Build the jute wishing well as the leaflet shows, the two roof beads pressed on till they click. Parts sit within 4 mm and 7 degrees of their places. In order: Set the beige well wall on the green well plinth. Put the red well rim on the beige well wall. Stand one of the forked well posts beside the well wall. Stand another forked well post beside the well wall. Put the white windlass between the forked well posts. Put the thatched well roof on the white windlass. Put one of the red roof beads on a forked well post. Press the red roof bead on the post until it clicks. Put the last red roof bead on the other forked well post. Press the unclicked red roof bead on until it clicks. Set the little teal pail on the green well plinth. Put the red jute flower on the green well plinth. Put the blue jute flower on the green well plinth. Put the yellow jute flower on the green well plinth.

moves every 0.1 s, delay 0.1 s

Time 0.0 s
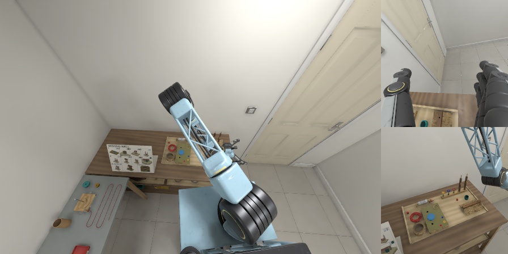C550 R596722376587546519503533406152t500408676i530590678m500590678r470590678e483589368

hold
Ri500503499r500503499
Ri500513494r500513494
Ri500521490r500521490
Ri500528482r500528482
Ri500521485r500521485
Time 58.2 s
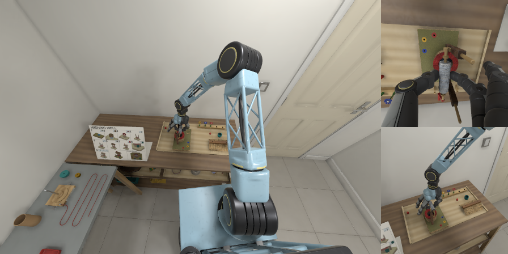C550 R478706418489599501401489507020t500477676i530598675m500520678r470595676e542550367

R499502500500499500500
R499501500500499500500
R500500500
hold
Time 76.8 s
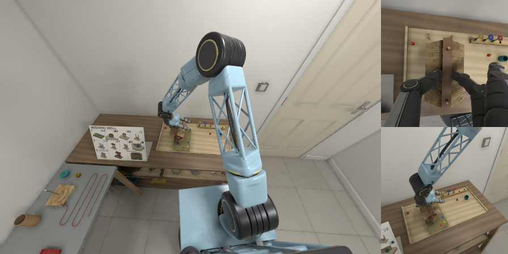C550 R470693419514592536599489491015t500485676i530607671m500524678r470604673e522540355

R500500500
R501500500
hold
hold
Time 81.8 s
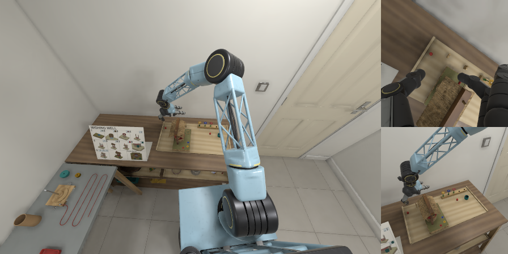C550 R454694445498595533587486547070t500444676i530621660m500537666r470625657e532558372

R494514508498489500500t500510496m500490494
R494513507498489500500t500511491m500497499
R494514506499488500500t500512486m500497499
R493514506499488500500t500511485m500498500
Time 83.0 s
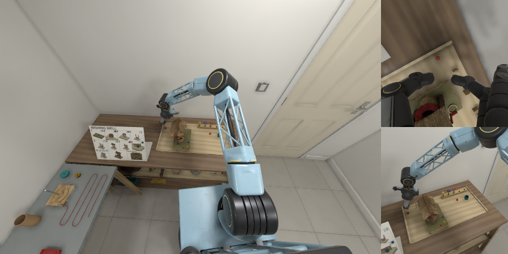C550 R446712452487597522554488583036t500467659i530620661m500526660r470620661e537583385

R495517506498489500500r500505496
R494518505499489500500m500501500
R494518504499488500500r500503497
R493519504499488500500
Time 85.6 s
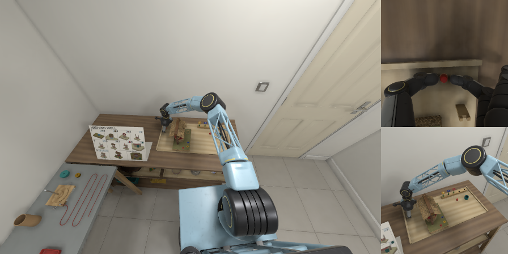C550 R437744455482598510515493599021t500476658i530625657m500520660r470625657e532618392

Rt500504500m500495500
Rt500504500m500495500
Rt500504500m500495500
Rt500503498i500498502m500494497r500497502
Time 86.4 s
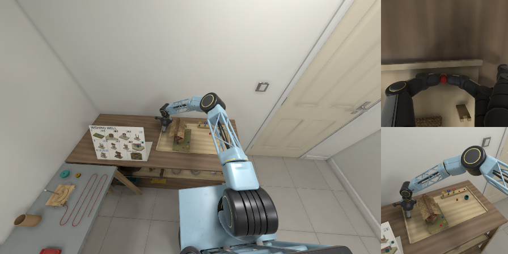C550 R437744455482598510515493599011t500479657i530618662m500514659r470618663e532618392

R500489500502499500500t500504499i500492506m500492497r500492506
R499477500505498499500i500492505r500492505
R496465499511497499500t500505498i500492505r500492505
R494460497515495498500i500492505m500490495r500492505
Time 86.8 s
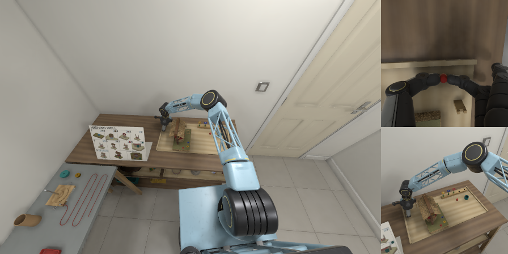C550 R436736455483597517513485598012t500479658i530608669m500515660r470608669e532609391

R494459494518494499500i500492505r500492505
R496460491518494499500i500492505m500491496r500492505
R499463487517494500500i500493504r500493504
R501466485516493500500e479442474
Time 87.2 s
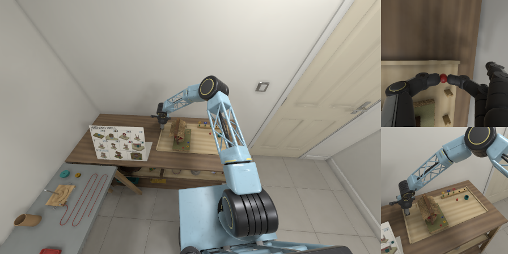C550 R434720452481590539505461592012t500479657i530600674m500515660r470599675e527584384

R504471484515493500500i500498501e478447472
R505473483512493501500e490459478
R506476482511493501500e509473488
R511472478510491502500i500499500m500491495e528478494
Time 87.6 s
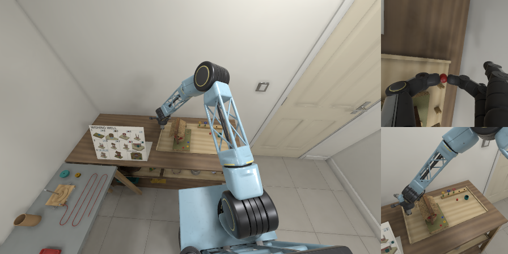C550 R437708445475581553496444583012t500479657i530598675m500515660r470597676e524566375

R514466470509487502500t500506497m500489494
R519463465504483501500t500508497i500499500m500487493
R522466464499482500500t500509496i500498501m500485492
R523473469494483498500t500510495m500483490
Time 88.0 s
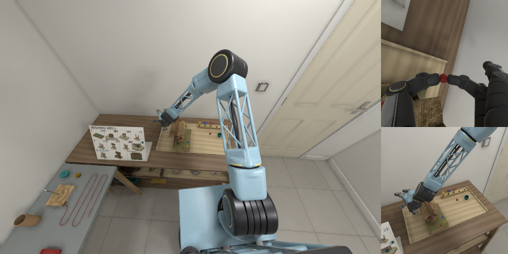C550 R443694431462577552480438576012t500480657i530597676m500514660r470597676e539553369

R522479472490484496500t500511494m500482489
R518484477489486495500
R513488484491490495500m500482489
R511492489493492496500
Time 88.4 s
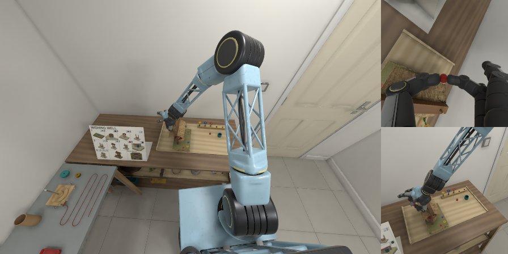C550 R452688420459585533460451578011t500480657i530595677m500514659r470597676e534537355

R511492490493493496500e461480470
R514492487491491494500e461484470
R517492484490490492500e465487473
R522494483489489490500
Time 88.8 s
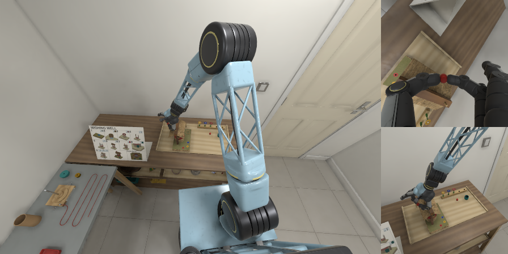C550 R457685415462591520449462577011t500480657i530595677m500514659r470597676e521530344

R526495484488489489500
R529499485487489489500
R530502488488489489500
R526505492491491490500
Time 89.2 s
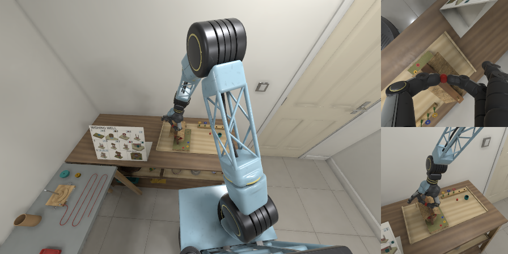C550 R470684408475597499433483572011t500480657i530595677m500514659r470597676e514529340

R517507496494494493500
R508507499496496496500
R504505500t500509496i500499500m500484492r500499500
R503502501499499499500t500505498m500490495
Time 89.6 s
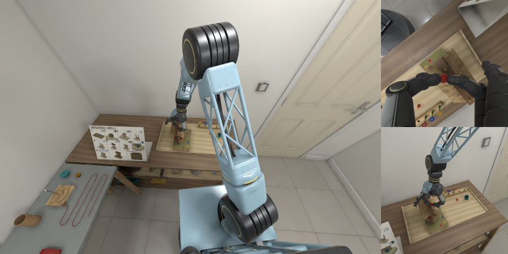C550 R475687406481598492428492569011t500480657i530595677m500514659r470597676e512531341

Rt500504498i500499500m500492496r500499500
Rm500491496r500498501
hold
Rr500499500
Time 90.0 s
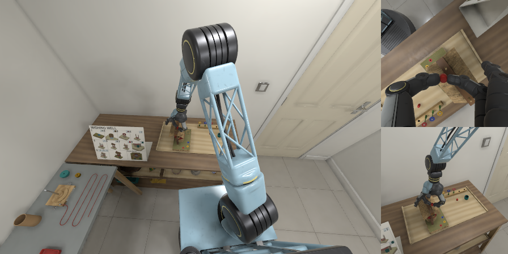C550 R475687407482598491428493569012t500479658i530594677m500514660r470595677e511532342

hold
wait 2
R498500499501500499500
R495501498502500498500
R493501497503500498500
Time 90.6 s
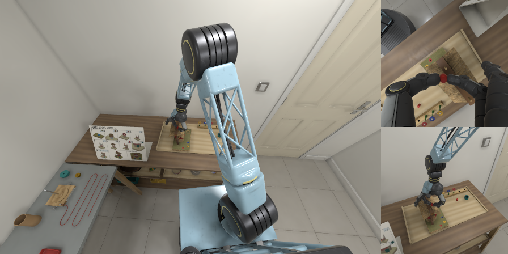C550 R474687406483598492427493568012t500479657i530594677m500514660r470594676e510532341

R493500497503500498500
R494500498503500498500
R494501498503500498500
R496502499
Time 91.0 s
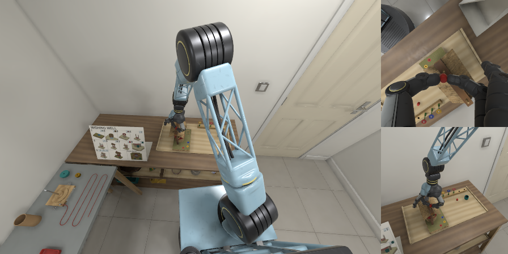C550 R472687406485599496427492568012t500479657i530594677m500514660r470594676e507531338

R499503500
R501504500
R500505500
R500504499
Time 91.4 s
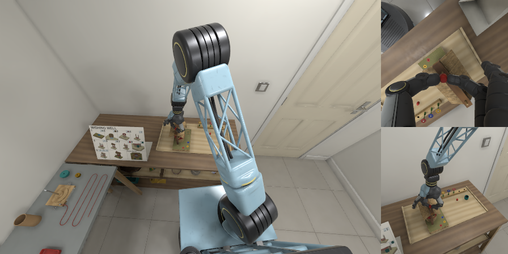C550 R471689405486599497427492568012t500479657i530594677m500514660r470594676e506532339

R500503500
R501504500
R500505500
R500507500
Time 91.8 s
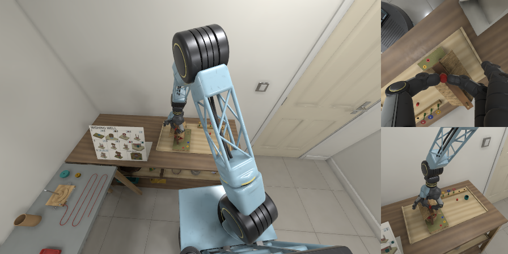C550 R471691405486599497427492568012t500479657i530594677m500514660r470594676e506533340

R500506500
R501505500
hold
hold
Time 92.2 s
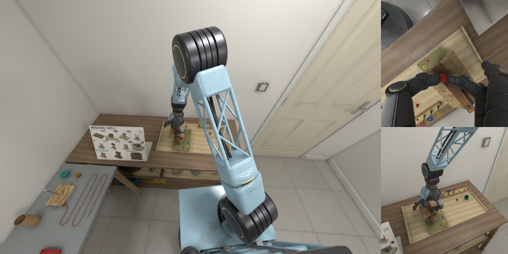C550 R471693406486599497427492568012t500479657i530594677m500514660r470594676e506534341

Ri500501500m500491495
hold
R500502499t500506497i500501499m500488493
R500505499t500507497m500487492
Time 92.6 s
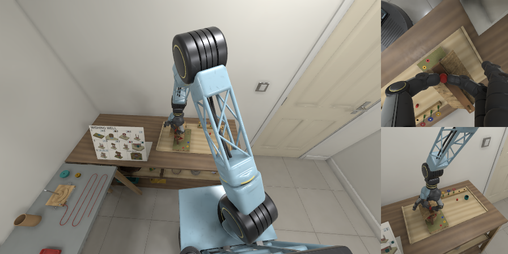C550 R471693406486599497427492568012t500479657i530595677m500514660r470594676e505534341

R500507500t500508497m500486492
R500509500t500509496m500484491
R500510500t500511496m500481490
Rt500512496m500479489
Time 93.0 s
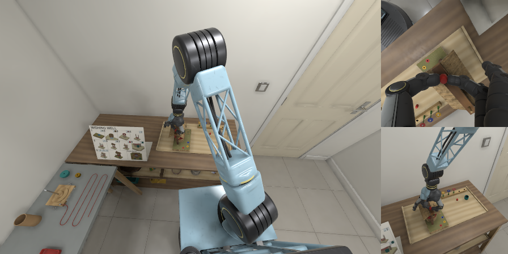C550 R471694406486599498427491568010t500480655i530595676m500514658r470594676e505535342

Rt500513495m500477488
Rt500515494m500475486
hold
R500505499t500511497m500484492
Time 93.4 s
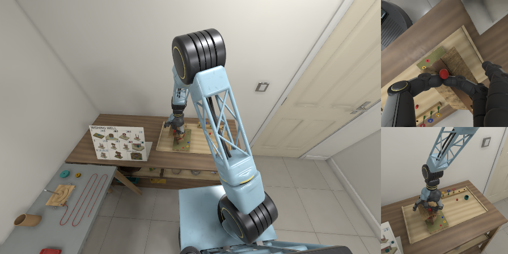C550 R471695406486599497427492568000t500486652i530595676m500504653r470594676e505535342

R500508499
R500511499t500497505i500530481m500503506r500530481
Rt500500505m500502506
R499512498
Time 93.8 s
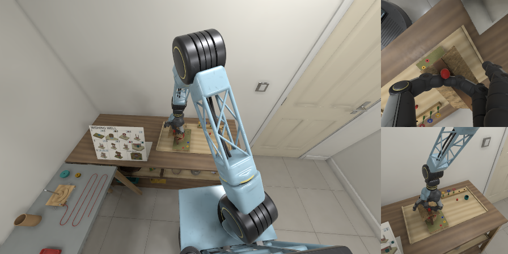C550 R471695406486599498427491568000t500487653i530616664m500505654r470615665e505535343

R499512498
hold
R500511498t500494505m500509506
R500507498t500491504m500512505
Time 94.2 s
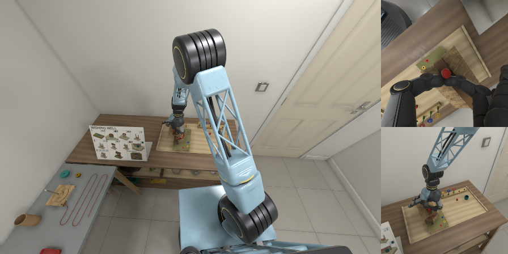C550 R471695406486599498427491568000t500488653i530624657m500506655r470624658e505535343

R499503499t500487505m500517506
R499498499499500500500t500485505m500519506
R499494499t500490502m500518506
R500494500t500496500m500515505
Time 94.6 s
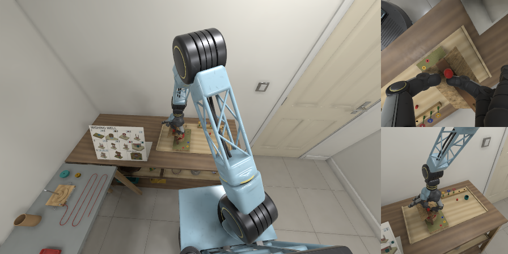C550 R471694405486599497427491568020t500477658i530624657m500520659r470624657e506534341

Rm500505502
Rt500501500m500496499
R500499500m500493499
hold
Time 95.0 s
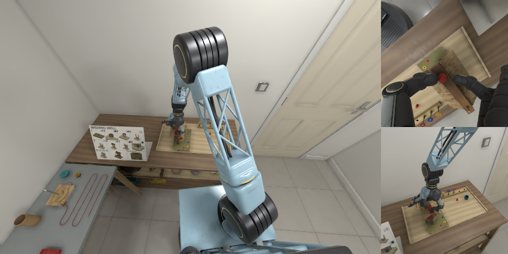C550 R471693406486599497427492568029t500475657i530624657m500527661r470624657e506534341

Rm500497499
Rt500499500
R500499500t500503500m500496499
R501498500t500504500m500495500
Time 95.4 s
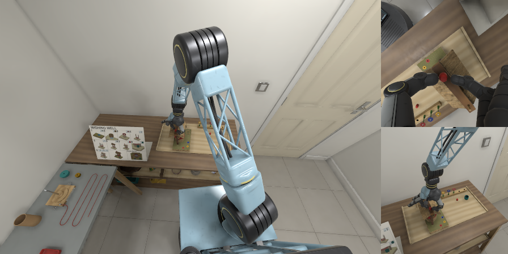C550 R471692406486599497427492568025t500475658i530624657m500523660r470624657e506533341

R501498500m500495500
Rt500504500m500495500
Rt500503500m500495500
Rt500503500m500495500
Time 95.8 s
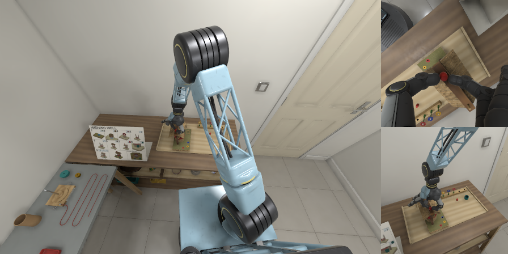C550 R471692406486599497427492568015t500479658i530624657m500517660r470624657e506533341

Rt500500499m500498499
Rt500506496i500496504m500488493r500496503
Rt500513492i500493506m500479486r500493506
Rt500516490m500476483r500493506
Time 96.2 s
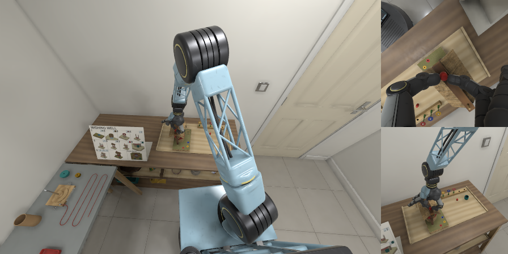C550 R471692406486599497427492568010t500480657i530622659m500513658r470621660e506533341

Ri500492506m500478486r500492506
R500502500t500518490i500492506m500476485r500492506
R500505500i500492506r500492506
R500508499i500492505r500492505
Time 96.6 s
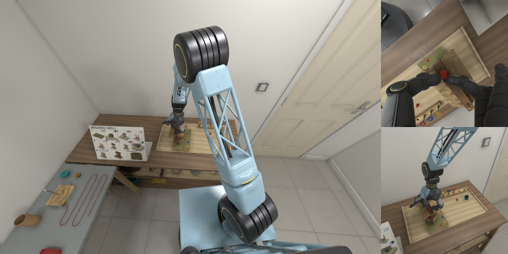C550 R471692406486599497427492568009t500481657i530614666m500513658r470613666e506533341

R500511499t500517490i500492505m500475485r500492505
R500511499i500492505m500474484r500493504
Ri500492505r500492504
R500511499
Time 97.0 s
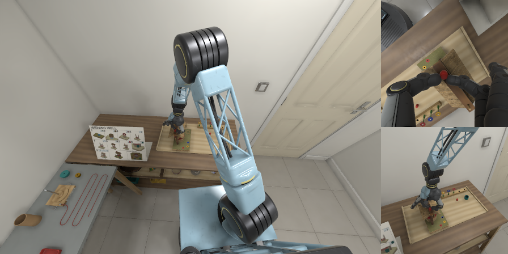C550 R471692406486599497427491568010t500481657i530603673m500514658r470603672e506534342

R500511499500500499500r500494503
Rm500474485r500494503
Rt500516492m500475486
R500508499t500508496m500487494r500499500
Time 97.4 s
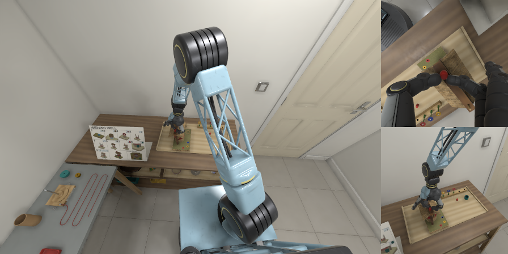C550 R471692406486599497427492568010t500481657i530600675m500514658r470596676e506534342

R500504499t500499500i500501500m500499500r500503498
R499500499m500500501r500504498
R499497499t500499500m500501500e496498496
R500495500t500499500i500499500
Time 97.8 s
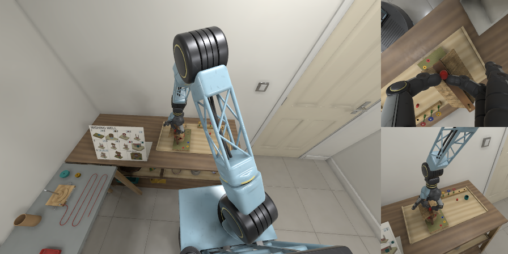C550 R471692405486599497427492568010t500480657i530601674m500514659r470598674e506533340

Rt500498500m500502500
Rt500494501i500508495m500507501r500510494
Rt500491501i500517488m500511501r500516490
R500499500t500491501i500519487m500511501r500519488
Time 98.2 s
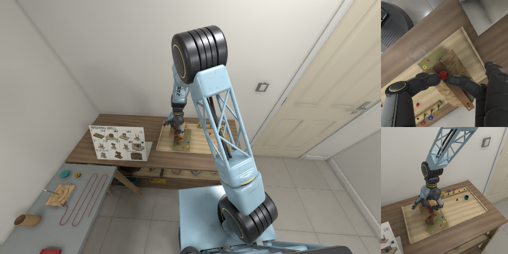C550 R471691405486599497427492568017t500478657i530604673m500518659r470603672e505533340

Rt500494501i500516488r500516489
Ri500510492r500511492
Rt500499500i500506495r500506495
R503495501
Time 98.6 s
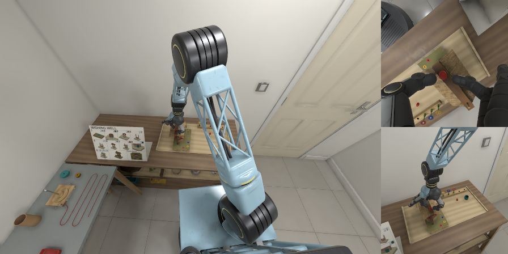C550 R471691406486599497427492568033t500471658i530622659m500527660r470623659e505533340

R509486503500499500500i500502498r500501499
R522483508499496500500
R538487514498492501500
R550496519497490501500r500502498
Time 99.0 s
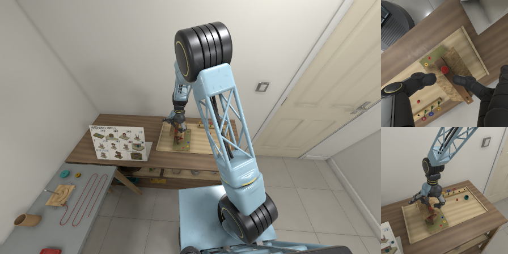C550 R480686409486599495423493564034t500470658i530624657m500527660r470623659e512530340

R555502521497488501500
R555509519497486501500e528511524
R555514517496485501500r500503497e527516526
R554521517496484501500e526520529
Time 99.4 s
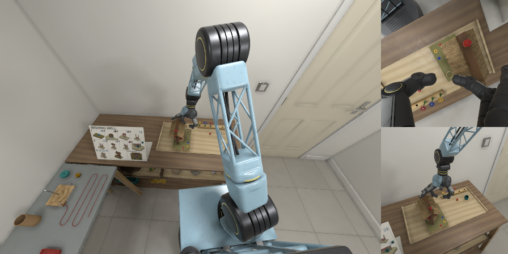C550 R499687416486598489414493551034t500470658i530624657m500527660r470622659e524534350

R551526517496483501500
R547530517496483501500
R544534518496483501500
R542538519497484501500
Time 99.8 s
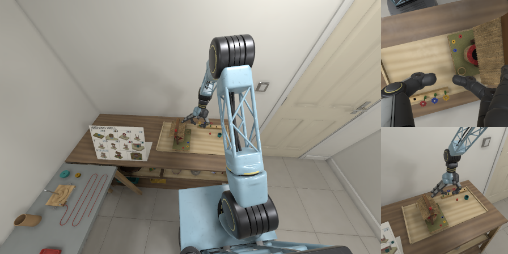C550 R520698423488597480404494529034t500470658i530624657m500527660r470622659e535546363

R539541520497484501500
R536542520497484500500
R533544521497485500500
R530544522498487500500
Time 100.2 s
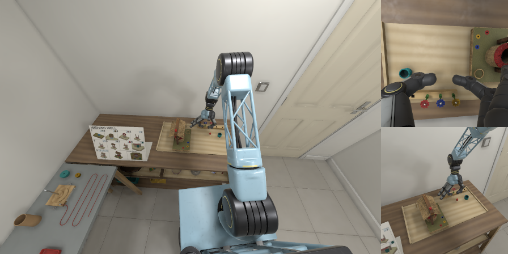C550 R537717432493596472400494503034t500470658i530624657m500527660r470622659e543564376

R527544521498489501500e510548524
R520537517499491501500e507540518
R513526511500494500500
R507514506
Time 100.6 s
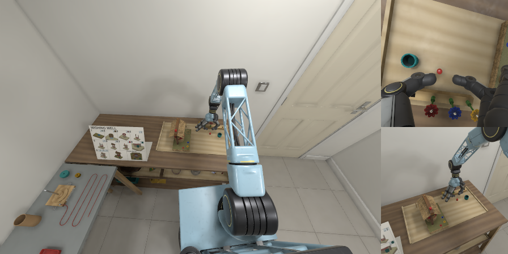C550 R546731438496595468401492491034t500470658i530624657m500527660r470622659e547581384

R503507503501499499500
R501504501500499500500
hold
R501500500
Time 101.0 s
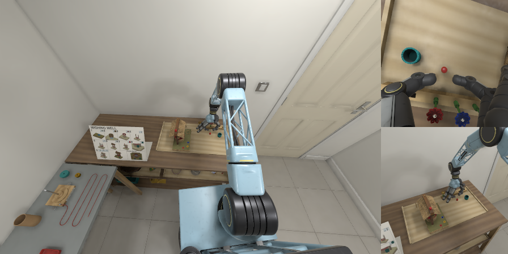C550 R547735440497595468401493489034t500470658i530624657m500527660r470622659e547583385

R500500500
hold
hold
hold
R499509493t500504500m500497500r500502498
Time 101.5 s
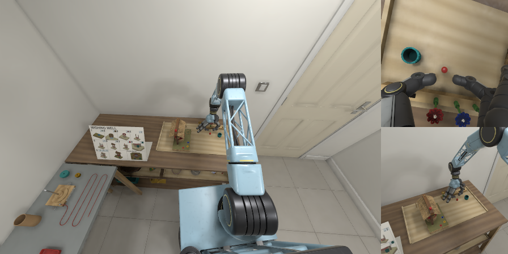C550 R547735440497595468401493489033t500470658i530624657m500527660r470622659e547583385

R499519488501500499500t500505500m500495500
R499524488
R500521494t500504500m500495500r500503497
R500513497m500495500
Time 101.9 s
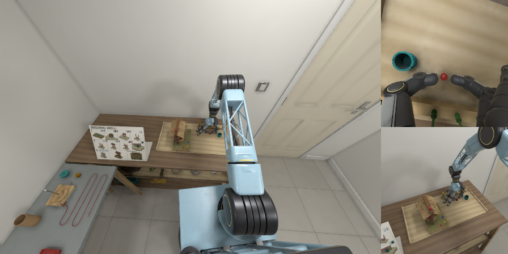C550 R547744436497595469401494489023t500475658i530624657m500522660r470621660e547587387

Rt500503500m500495500
Rm500495500
Rt500503500m500495500
Rt500504500m500495500
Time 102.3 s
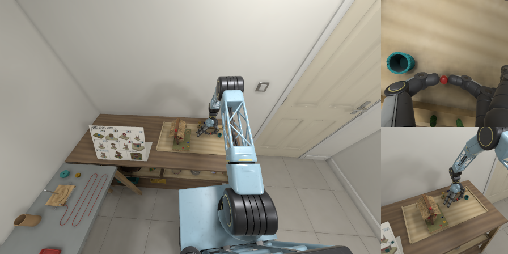C550 R547744436497595469401494489016t500477658i530624657m500516660r470621660e547587387

Rt500504500m500495500
Rt500501499i500499501m500497498r500503497
Rt500505496i500495505m500490494r500500499
Rt500510494i500493506m500484490r500496503
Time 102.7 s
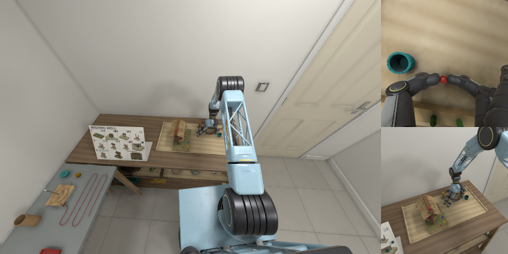C550 R547744436497595469401494489013t500478658i530624658m500515660r470620661e547587387

Rt500509495i500493506r500494505
R500498500t500507497i500492506m500489494r500493506
R499492500500502500500t500508496i500492506m500487493r500493505
R496483499500506499500t500509495i500492506m500486492r500493505
